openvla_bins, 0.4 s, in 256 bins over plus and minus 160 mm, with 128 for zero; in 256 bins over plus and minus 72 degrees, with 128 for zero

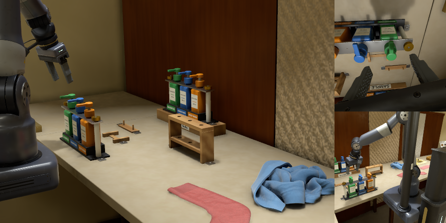R -355 -113 1807, 26 85 45, -72 -15 68, 71. Base. Camera 549, -3 -97 -24

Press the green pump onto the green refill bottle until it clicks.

109 125 107 128 128 128 255 128 128 128
